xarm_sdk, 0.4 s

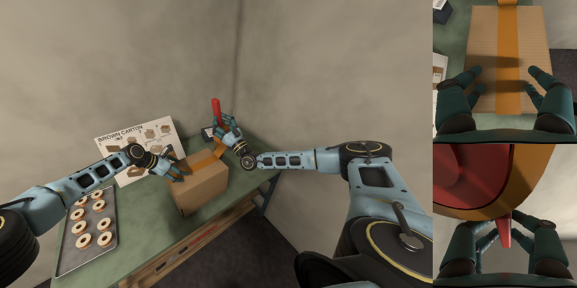R 620 -306 409, 90 16 41, -13 99 -11, 15, tips 19 -16 130, 19 15 130, -19 16 130, -19 -15 131. L 596 -96 219, 9 -64 -76, -99 -13 0, 74, tips 19 45 131, 19 -45 131, -19 -45 131, -19 45 131. Base. Head -27 38. Camera 129 -42 720, 69 -36 -62, -46 -89 0
right.set_servo_cartesian([619.7, -305.8, 409.4, -14.8, 65.0, -6.0])
right.set_gripper_position(114)
right.move_thumb(19.0, -16.1, 130.5)
right.move_index(18.6, 15.1, 129.7)
right.move_middle(-18.6, 15.7, 130.0)
right.move_ring(-18.6, -15.5, 130.8)
left.set_servo_cartesian([596.2, -95.9, 219.2, -179.9, -40.2, -82.4])
left.set_gripper_position(562)
left.move_thumb(18.6, 45.1, 131.1)
left.move_index(18.6, -44.9, 131.0)
left.move_middle(-18.6, -45.1, 131.3)
left.move_ring(-18.6, 44.9, 131.3)
base.move(0.0, 0.0, 0.0)
head.move(-27.3, 38.5)

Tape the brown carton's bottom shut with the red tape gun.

right.set_servo_cartesian([611.2, -238.8, 409.1, -26.6, 63.5, -16.4])
right.set_gripper_position(3)
right.move_thumb(19.3, 12.6, 115.0)
right.move_index(17.6, -20.2, 108.0)
right.move_middle(-19.6, -22.7, 104.7)
right.move_ring(-19.6, 23.7, 102.8)
left.set_servo_cartesian([595.9, -95.5, 213.1, -179.9, -40.1, -82.4])
left.set_gripper_position(563)
left.move_thumb(18.6, 45.3, 131.1)
left.move_index(18.6, -45.3, 130.6)
left.move_middle(-18.6, -44.8, 131.4)
left.move_ring(-18.6, 45.6, 131.5)
base.move(0.1, -0.1, 0.0)
head.move(-27.4, 38.6)
